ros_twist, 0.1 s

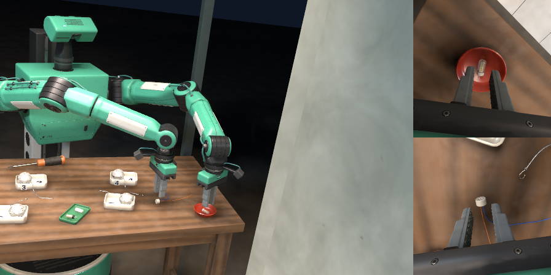R 669 129 48, 0 0 -100, -100 8 0, 27. L 798 246 51, 0 1 -100, 25 -97 -1, 22. Base. Camera 1777 -628 787, -72 60 -36, 59 79 15

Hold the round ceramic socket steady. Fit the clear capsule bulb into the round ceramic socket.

right_twist: {linear: {x: -0.007, y: -0.003, z: -0.067}, angular: {x: 0.00, y: 0.00, z: 0.00}}
right_gripper: {position: 0.027}
left_twist: {linear: {x: 0.008, y: -0.002, z: -0.068}, angular: {x: 0.00, y: 0.00, z: 0.00}}
left_gripper: {position: 0.022}
cmd_vel: {linear: {x: 0.000, y: 0.000}, angular: {z: 0.00}}
